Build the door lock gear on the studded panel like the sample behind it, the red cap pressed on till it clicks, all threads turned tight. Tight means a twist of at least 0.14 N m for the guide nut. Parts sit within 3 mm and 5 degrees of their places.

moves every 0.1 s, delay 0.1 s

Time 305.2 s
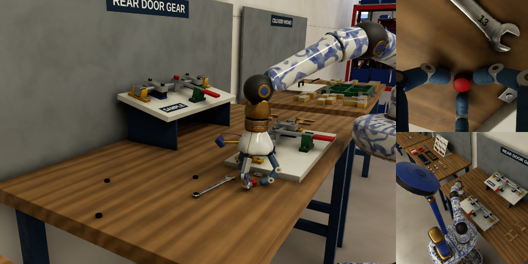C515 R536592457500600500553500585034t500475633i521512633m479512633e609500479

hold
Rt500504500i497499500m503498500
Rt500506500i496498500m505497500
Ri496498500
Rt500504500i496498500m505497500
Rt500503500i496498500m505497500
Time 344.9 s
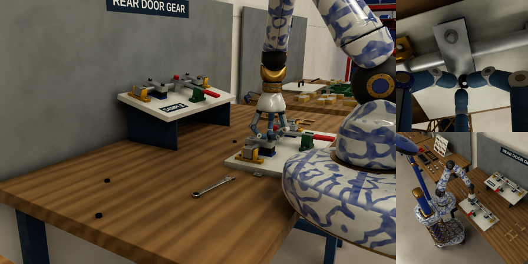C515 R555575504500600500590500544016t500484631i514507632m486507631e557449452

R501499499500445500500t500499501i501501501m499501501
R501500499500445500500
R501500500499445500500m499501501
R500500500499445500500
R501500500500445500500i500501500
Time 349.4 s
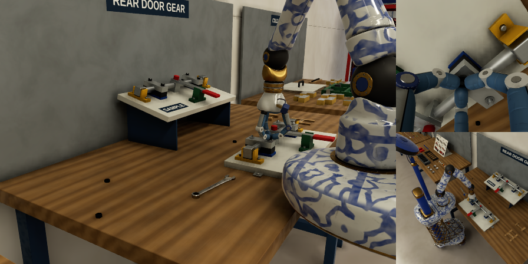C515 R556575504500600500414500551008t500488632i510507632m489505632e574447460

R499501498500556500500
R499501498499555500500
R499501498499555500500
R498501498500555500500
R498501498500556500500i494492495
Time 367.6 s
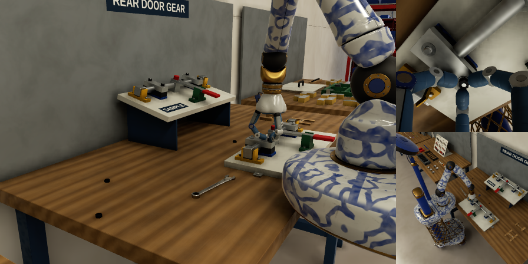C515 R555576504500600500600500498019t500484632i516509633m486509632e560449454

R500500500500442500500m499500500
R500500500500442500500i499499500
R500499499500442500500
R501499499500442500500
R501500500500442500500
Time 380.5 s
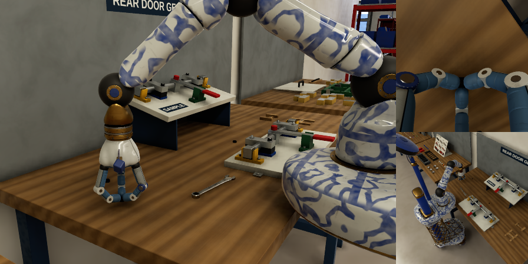C515 R460588430500600499402500522008t500488631i510505631m489506631e523474435

R537492540501475500500
R537492539501476499500
R537492538500476499500
R537493539500475499500
R537493539500475499500
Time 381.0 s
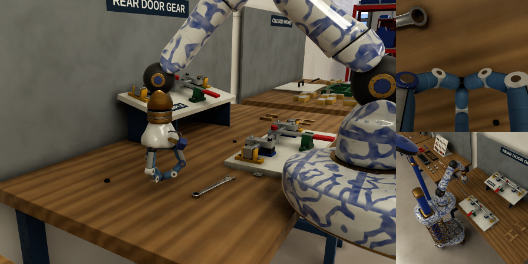C515 R480584451500600500403499475008t500488631i510505631m489506631e537462449

R537492539500476499500e529488528
R536492539501476500500e531489527
R536493539501475500500e531490523
R537493539500475499500
R537492539500476499500
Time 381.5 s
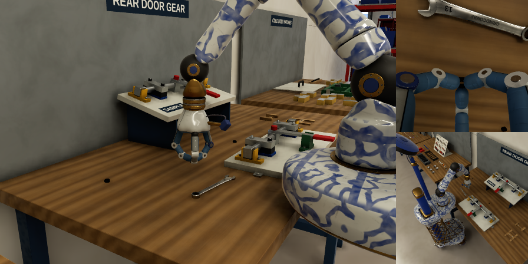C515 R500580472500600500424500435008t500488631i510505631m489506631e554456463

R537492539500476500500
R537492539501475500500
R537493539501475500500
R536493539500475499500
R536493539500476499500
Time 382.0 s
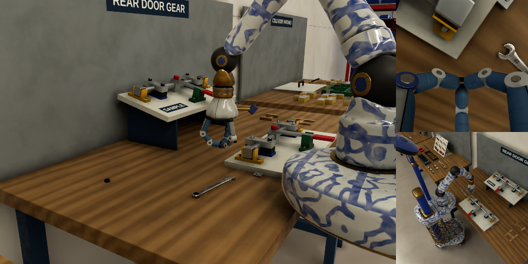C515 R521576492500600499461500408008t500488631i510505631m489506631e572454471

R536493538501476500500
R534493535501477500500
R526495527501483500500i495498497m505496497
R516497518500489500500
R508498509500494499500
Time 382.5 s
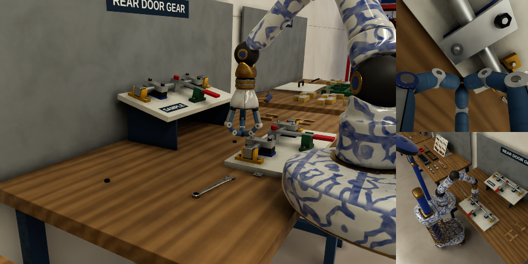C515 R536573508500600499495499400008t500488632i510505631m489506632e586454476

hold
hold
hold
R509500505
R517501509
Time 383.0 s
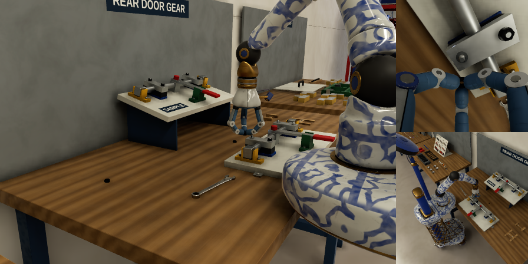C515 R538572510501600500497500400008t500488632i510505631m489506632e587455476

R516503508
R510504505501500500500
R504505502
R501505501
hold
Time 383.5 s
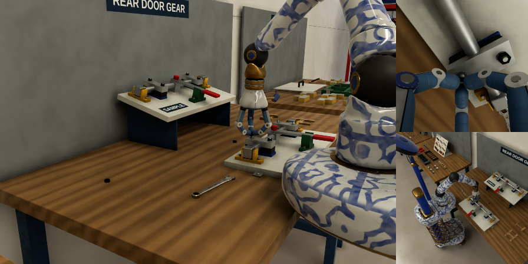C515 R543574512500600500497500400008t500488631i510506631m490505631e589455477

Rt500505498i493496496m506498496
hold
hold
R500502499499524500500
R500502499499548500500
R500503499500557500500
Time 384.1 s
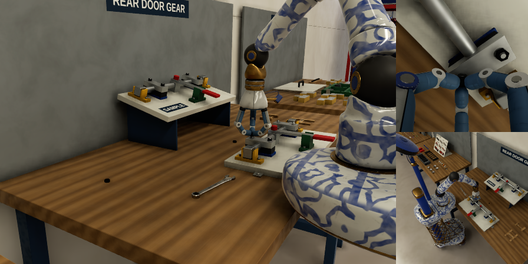C515 R543574512500600500464500407008t500488631i510507632m490505631e587454475

R500502499500558500500
R500502499499559500500
R500502499499559500500
R500502499500558500500
R500502498500558500500
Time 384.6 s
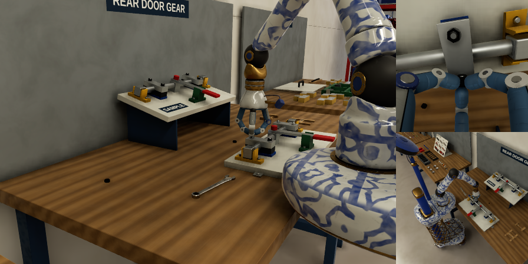C515 R543574512500600500401500487008t500488632i510507632m490505631e578452470

R500502498500559500500
R500502498500559500500
R500502499500559500500
R500502499500558500500
R499502499500558501500
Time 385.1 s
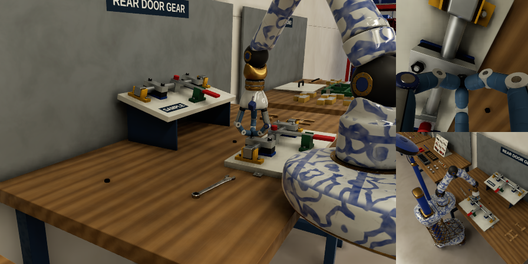C515 R543574512501600500441500581008t500489632i510507632m489506631e571451466

R499502499500559501500
R499502499500559500500e489501496
R499502500500558500500
R499502500500558501500
R499502500500558501500
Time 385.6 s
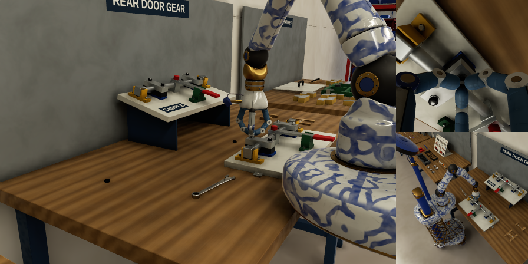C515 R543574512500600500543500590008t500489632i510507632m489506631e564451463

R499502500500559500500
R500502501500559500500
R500502501500558500500
R500501501500558500500t500503498i494494495
R500501501500559500500
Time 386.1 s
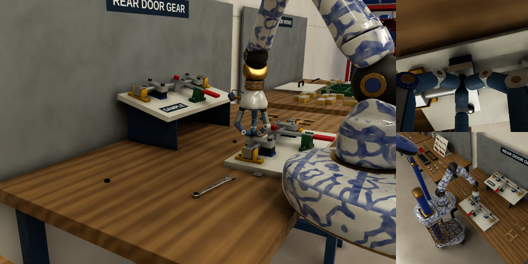C515 R543574512500600500600500505008t500488632i510507632m489506631e556452458

R500501501501559500500
R500501502501559500500
R500501502501554500500
R500501502500534500500
R500501502500513500500
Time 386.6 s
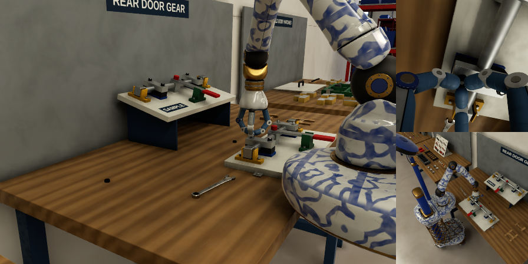C515 R543574512501600500564500423008t500488632i510506632m489506631e549455454

hold
hold
R499501501t500503499i496496497m506498497
R498501499500498500500t500501500i498499499m502499499
R498501499500494500500t500499500i501500500m499500500
R498501499500487500500t500498500i501501500m498501500
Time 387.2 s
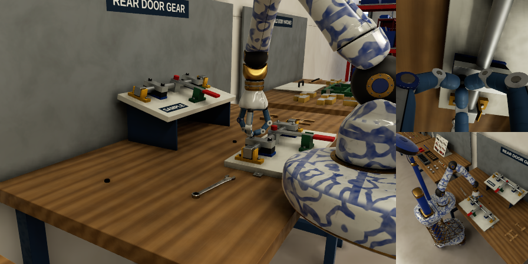C515 R543574512501600500565500424008t500488632i510507632m489506631e549455454

R498501500500470500500t500497500i502501500
R499501500500454500500t500497500i502501500m497502500
R499500500500447500500t500497500
R500500500500445500500i502500500
R500500499500445500500
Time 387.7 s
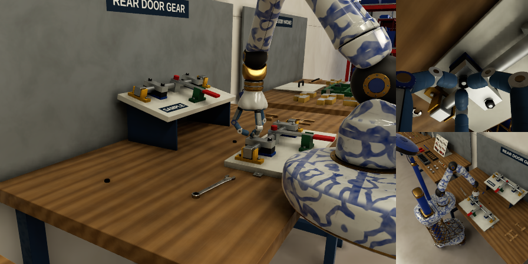C515 R542575512500600500600500494016t500484632i513508632m486508631e555453457

R500500500500445500500
R500499500500445499500m499501501
R500499499500445499500t500499501i501500501
R500500499499445500500
R501500500499445500500
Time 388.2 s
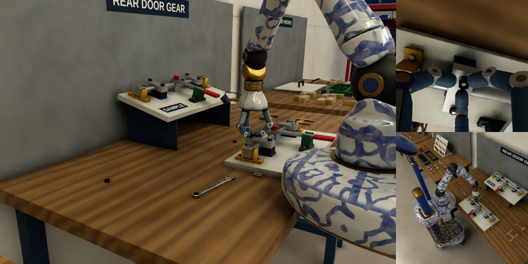C515 R542575511500600500557500582018t500483632i514509632m485508632e562451461

R501500501500445500500
R500500500500445500500
R500500499500445500500
R501500500500445500500
R501500500500445499500
